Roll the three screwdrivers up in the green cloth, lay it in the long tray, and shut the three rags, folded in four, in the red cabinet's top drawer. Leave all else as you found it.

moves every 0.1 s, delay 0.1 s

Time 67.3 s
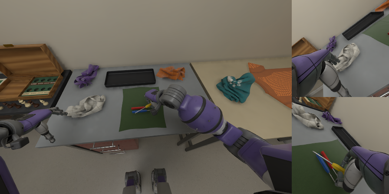C555 R505618319499600500449500586005t518533606i518560607m506545565r489542557e583589262 L405603285500600500508500400096t515512623i521394624m504394625r487393622e396569188 E495555

R486509502500516500500
R486510502500516500500
R487510502501517500500
R487511501501516499500
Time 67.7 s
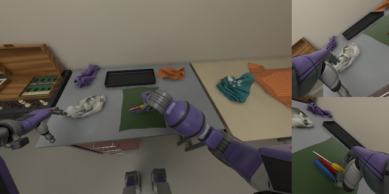C555 R499621320500600499471500596005t518533606i518560607m506545565r489542557e571595261 L405603285500600500508500400096t515512623i521394624m504394625r487393622e396569188 E495555

R489510501500513499500
R492506501500509500500
R496503500500505500500
hold
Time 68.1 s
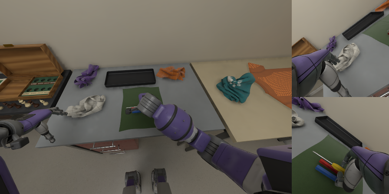C555 R495625320500600499489501599005t518533606i518560607m506545565r489542557e562599259 L405603285500600500508500400096t515512623i521394624m504394625r487393622e396569188 E495555

hold
R500503500
R500505501
R500507500
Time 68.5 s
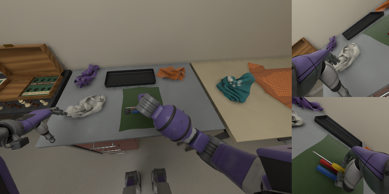C555 R495626320500600500489500599005t518533606i518560607m506545565r489542557e561599259 L405603285500600500508500400096t515512623i521394624m504394625r487393622e396569188 E495555

R501508500
R501510500500501500500e503499499
R500509500
R500507500
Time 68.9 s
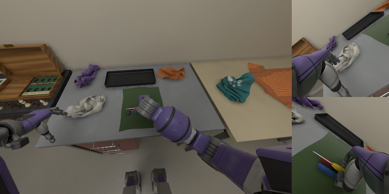C555 R495630320500600500490500600005t518533606i518560607m506545565r489542557e561599259 L405603285500600500508500400096t515512623i521394624m504394625r487393622e396569188 E495555

R500505500
R500502500
hold
hold
R500500500t501501499
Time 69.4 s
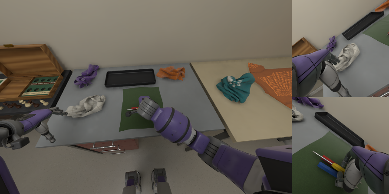C555 R495631320500600500490500600005t518533606i518560607m506545565r489542557e562599258 L405603285500600500508500400096t515512623i521394624m504394625r487393622e396569188 E495555

Rt500501500i500499500
Rt500499500i500501500
hold
Rt500498500i500502500
